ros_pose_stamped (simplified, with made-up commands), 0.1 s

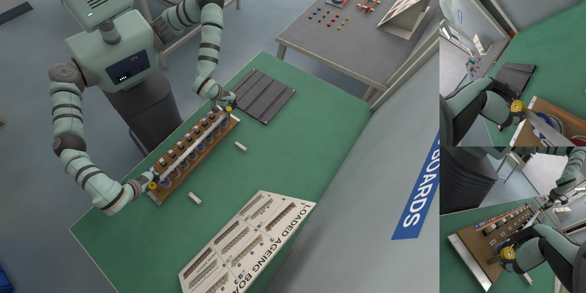R 643 -200 103, 0 0 -100, -37 93 0, 23, tips 13 21 104, 20 57 105, 5 57 105. L 554 239 103, 0 0 -100, -15 -99 0, 21, tips 13 -22 104, 20 -55 105, 5 -56 105. Base. Camera 989 -126 832, -38 26 -89, 62 78 -3
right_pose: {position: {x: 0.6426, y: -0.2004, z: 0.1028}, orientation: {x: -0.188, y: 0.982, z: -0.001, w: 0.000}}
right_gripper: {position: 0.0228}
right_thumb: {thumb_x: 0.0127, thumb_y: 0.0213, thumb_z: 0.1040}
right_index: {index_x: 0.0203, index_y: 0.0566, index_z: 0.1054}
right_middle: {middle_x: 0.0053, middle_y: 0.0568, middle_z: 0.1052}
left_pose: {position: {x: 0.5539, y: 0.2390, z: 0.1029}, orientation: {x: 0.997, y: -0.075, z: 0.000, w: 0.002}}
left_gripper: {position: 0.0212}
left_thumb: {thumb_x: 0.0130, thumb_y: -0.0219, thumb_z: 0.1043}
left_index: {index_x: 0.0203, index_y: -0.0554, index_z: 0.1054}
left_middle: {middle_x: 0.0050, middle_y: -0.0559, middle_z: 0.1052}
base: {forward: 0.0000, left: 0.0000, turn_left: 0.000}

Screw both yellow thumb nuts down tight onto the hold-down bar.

right_pose: {position: {x: 0.6425, y: -0.2003, z: 0.1030}, orientation: {x: -0.166, y: 0.986, z: -0.001, w: 0.000}}
right_gripper: {position: 0.0070}
right_thumb: {thumb_x: 0.0136, thumb_y: 0.0314, thumb_z: 0.1020}
right_index: {index_x: 0.0190, index_y: 0.0532, index_z: 0.1039}
right_middle: {middle_x: 0.0047, middle_y: 0.0514, middle_z: 0.1034}
left_pose: {position: {x: 0.5541, y: 0.2386, z: 0.1033}, orientation: {x: 0.995, y: -0.097, z: -0.001, w: 0.002}}
left_gripper: {position: 0.0061}
left_thumb: {thumb_x: 0.0138, thumb_y: -0.0365, thumb_z: 0.1003}
left_index: {index_x: 0.0193, index_y: -0.0485, index_z: 0.1037}
left_middle: {middle_x: 0.0046, middle_y: -0.0485, middle_z: 0.1026}
